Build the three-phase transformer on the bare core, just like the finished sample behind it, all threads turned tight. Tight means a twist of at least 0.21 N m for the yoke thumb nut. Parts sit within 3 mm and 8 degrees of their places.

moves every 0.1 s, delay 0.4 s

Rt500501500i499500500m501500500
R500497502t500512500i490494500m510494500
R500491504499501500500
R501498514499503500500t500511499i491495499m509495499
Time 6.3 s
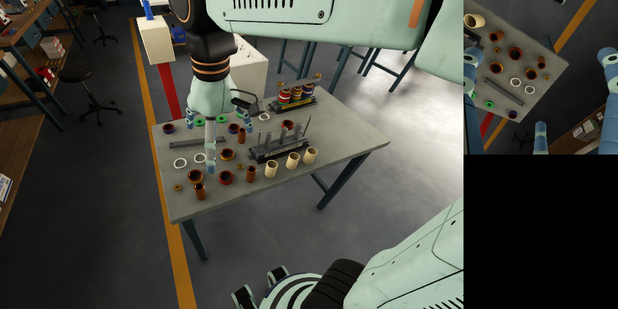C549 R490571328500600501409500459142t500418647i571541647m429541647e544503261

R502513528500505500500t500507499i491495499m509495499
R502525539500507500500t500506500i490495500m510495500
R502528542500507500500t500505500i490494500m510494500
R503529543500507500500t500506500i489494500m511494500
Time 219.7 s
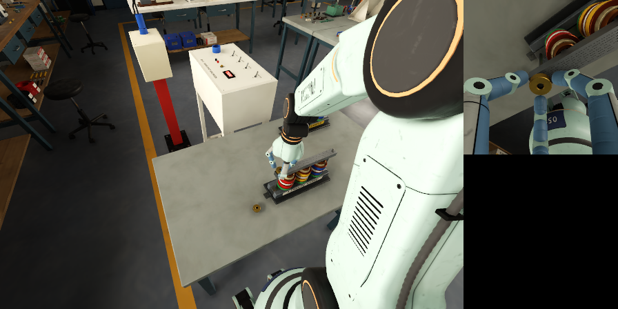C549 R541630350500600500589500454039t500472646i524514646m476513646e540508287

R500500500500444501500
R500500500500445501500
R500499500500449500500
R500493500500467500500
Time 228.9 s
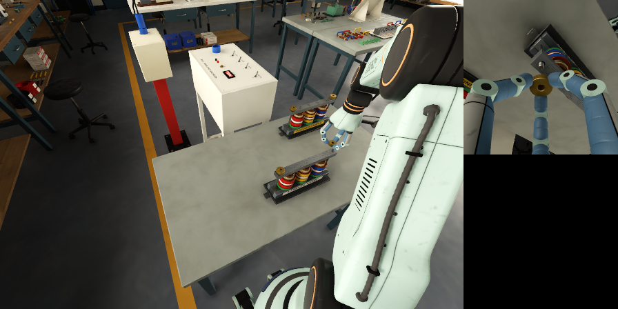C549 R593624377500600500423500436022t500481646i517509646m484509645e560520308

R504501499500494500500
R508503497500489500500
R509506496500487501500
R507508497500489500500
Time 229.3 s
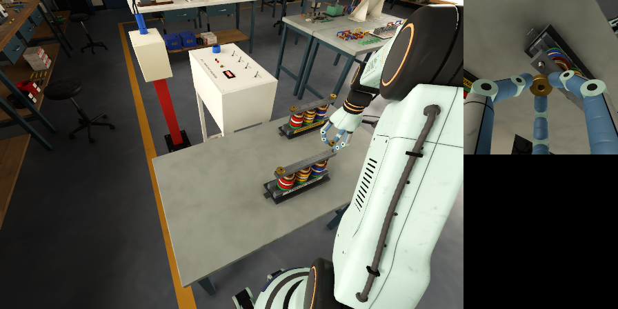C549 R593624376500600500424500435022t500481646i517509646m484509645e560520308

R504508499500494500500
R501507500
R500506500i484491491m513493494
R500506499
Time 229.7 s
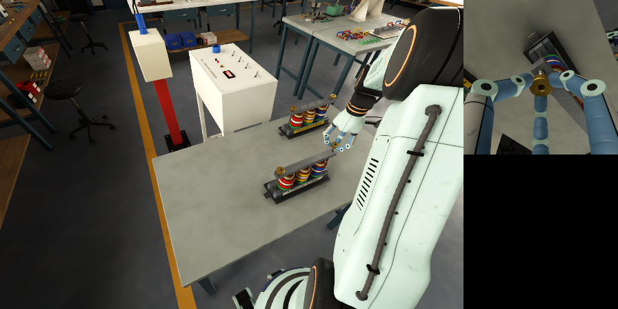C549 R596626375500600500435500424022t500481646i517509646m484509645e562521309

R500504499
R500501500
hold
hold
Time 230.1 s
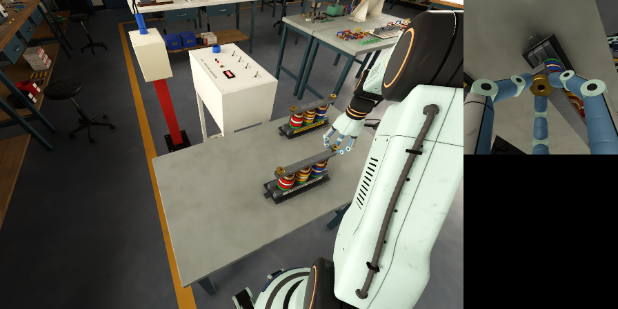C549 R596629375500600500437500422022t500481646i517509646m483509646e562522310

R500500500500523500500m515493492
R500500500500547500500
R500500500500554500500
R500500500499556500500
R500500500499555500500
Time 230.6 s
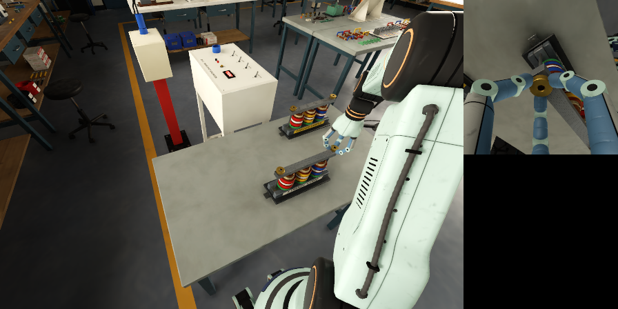C549 R596629375500600500433500426022t500481646i516509646m483509646e562522310

R500500500499555500500
R500500500500555500500
R500500500500556500500
R500500500499555500500
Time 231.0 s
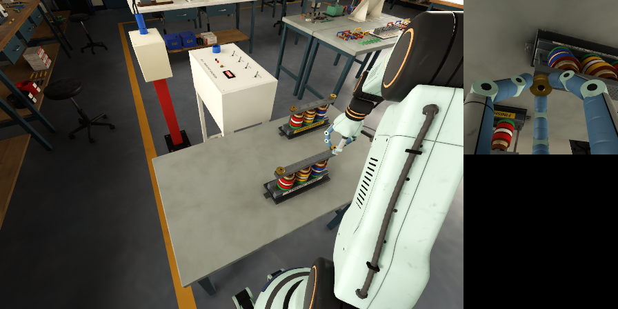C549 R596629375500600500400500508022t500481646i517509646m484510645e562522310

R500500500499556500500
R500500500500555500500
R500500500500555500500m513493493
R500500500500556500500
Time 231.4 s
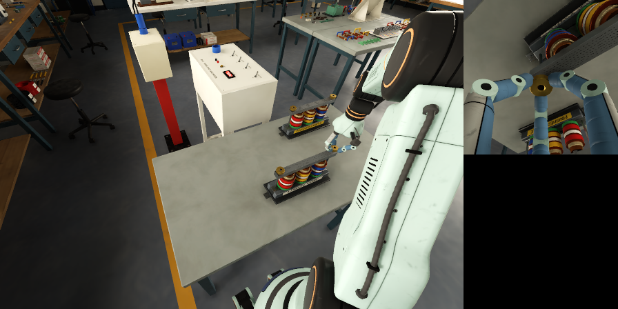C549 R596629375500600500440500580022t500481646i517509646m484510645e562522310

R500500500500556500500
R500500500499557500500
R500500501499555500500
R500500501500556500500
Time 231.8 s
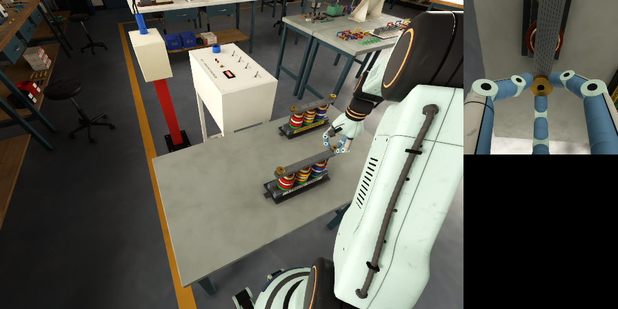C549 R596629375500600500507500600022t500481646i517509646m484510645e562522310

R500500500500556500500
R500500500500555500500
R500500501499555499500
R500500501499556500500
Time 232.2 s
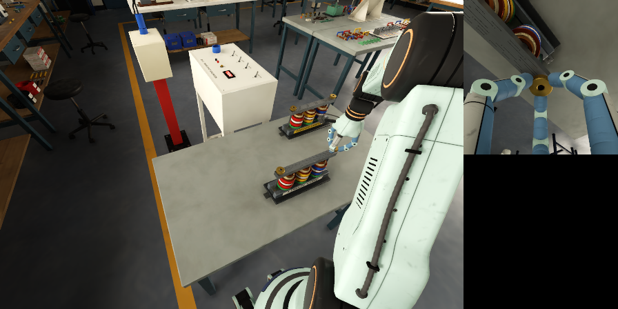C549 R596629375500600500585500552022t500481646i517509646m484509645e563522310

R500500501500556500500
R501500500500555500500
R501499500499556500500
R501500500499555500500
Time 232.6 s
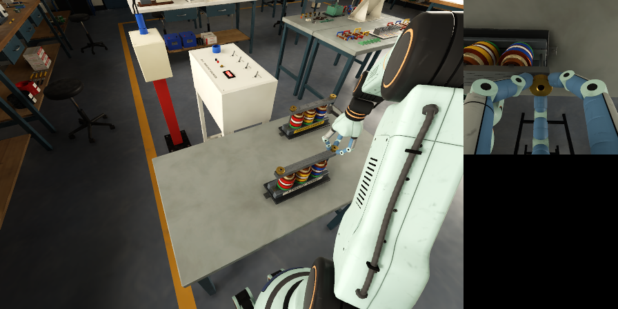C549 R596629375500600500596500471022t500481646i517509646m483509645e563522310

R500500500499554499500
R500499500499556499500
R501499500500552500500
R501500500500532500500
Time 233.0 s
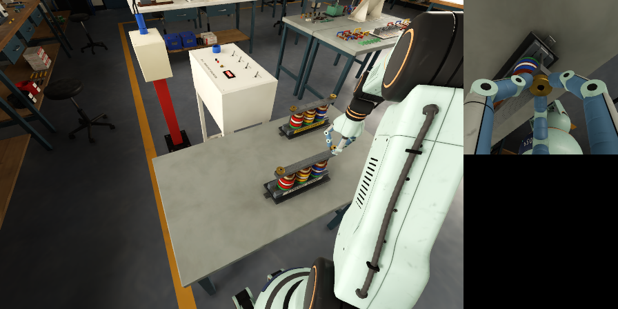C549 R596629375499600500544500410022t500481646i516509646m483509645e563522310

R500499500500512500500
hold
hold
R501500500500498500500t500508496i488493494m511495495
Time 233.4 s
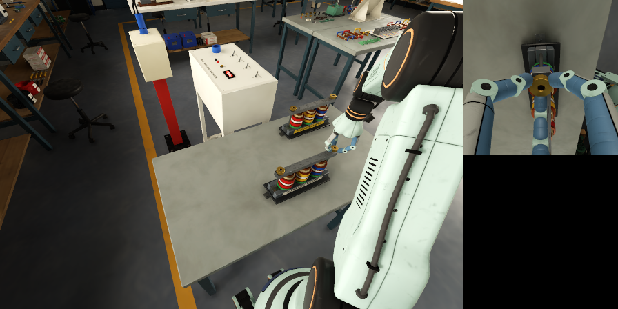C549 R596629375500600500476500403022t500481646i516509646m483509645e563522310

R501500500500492500500t500503499i496498499m504498499
R500500500500474500500t500499500i501500500m499501500
R500500500500456500500t500497500i503501500m498502500
R500500500500447500500t500496500i504501500m497503500
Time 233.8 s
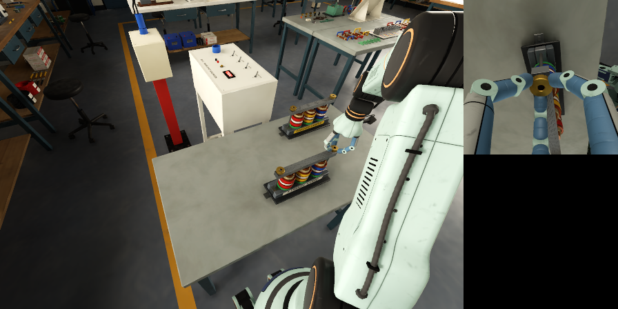C549 R596629375500600500475500403022t500481646i516509646m483509645e563522310

R500501500500445500500
R500501500501445500500
R500500500501446500500t500498500i502501500m499501500
R500499500500446500500i502501500m499501500
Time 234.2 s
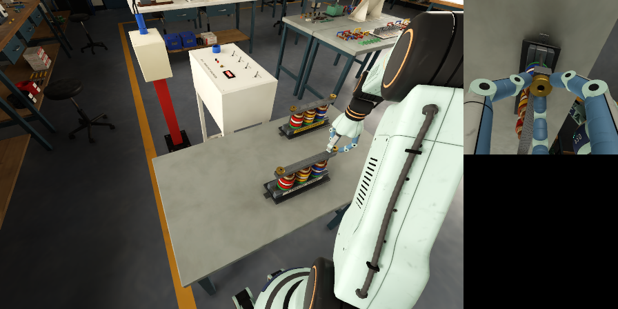C549 R596629375500600500531500405028t500478646i519511646m480511646e562522310

R500500500500445500500t500498500i502501500m499501500
R500500500500444501500m499501500
R500500500500445501500t500499500i501501500
R500500500501445500500t500499501m499500500
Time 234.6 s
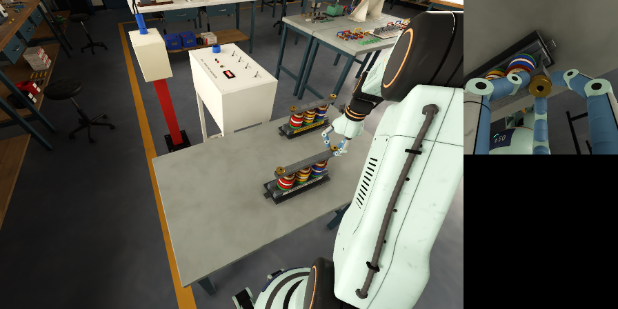C549 R596629375500600500591500458033t500475646i521512646m479512646e562522310

R500500500501444500500
R500500500500445500500
R500500500500446500500
R500500500500445500500
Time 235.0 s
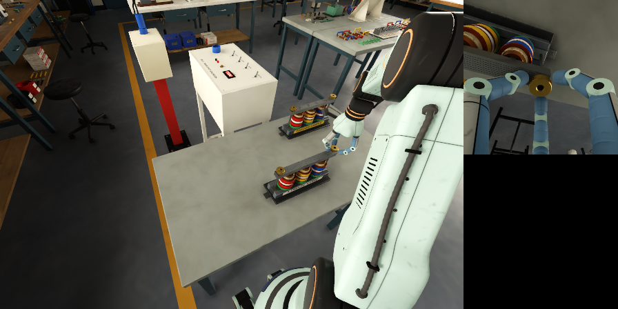C549 R596630375500600500592500540036t500474646i523513646m478513646e562522310

R500500500500444500500
R500500500500446500500
R500500500500446501500
R500500500500444501500
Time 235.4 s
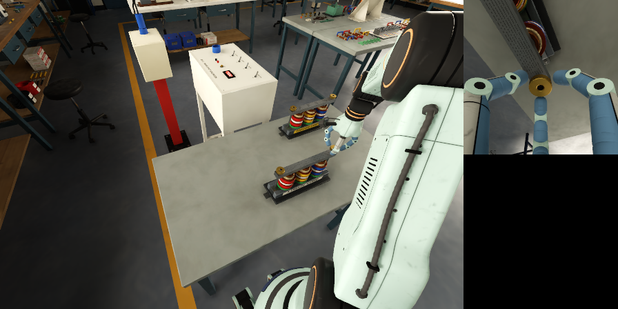C549 R596629375500600500532500595037t500473647i523513646m477513646e562522310

R500500500501445500500
R500500500501445500500
R500500500500444500500
R500500500500445500500
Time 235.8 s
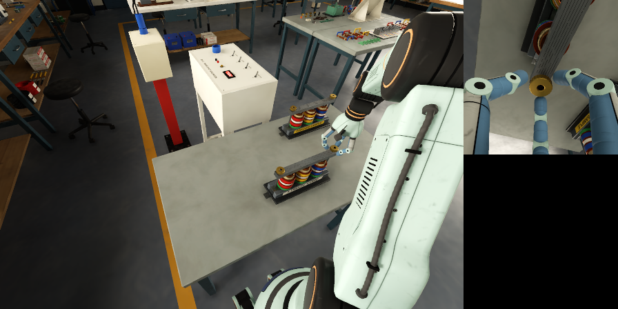C549 R596629375500600500452500588037t500473647i523513646m477513646e563522310

R500500500501446500500
R500500500501444500500
R500500500500444500500
R500500500500445500500
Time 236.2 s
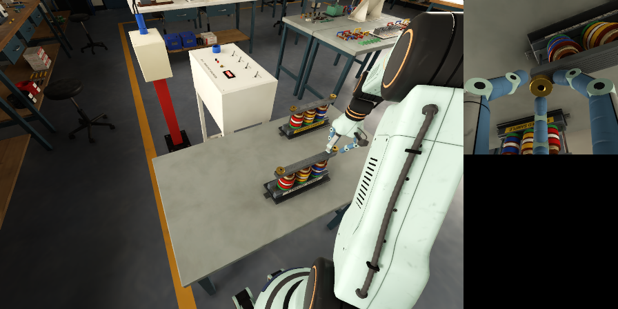C549 R596629375500600500403500524037t500473647i523513646m477513646e563522310

R500500500501450500500
R500500500501468500500
R500500500500488500500
hold
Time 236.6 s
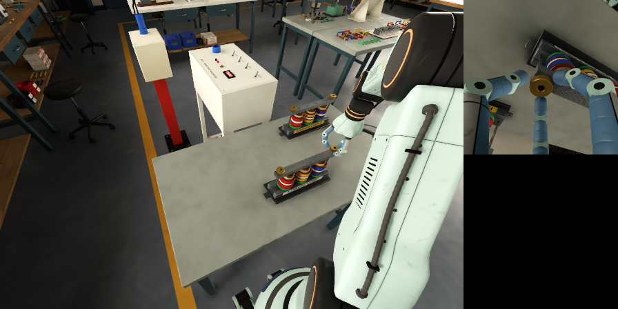C549 R596629375500600500417500444037t500473647i523513646m477513646e563522310

hold
Rt500505500i496498500m504498500
hold
Rt500505500
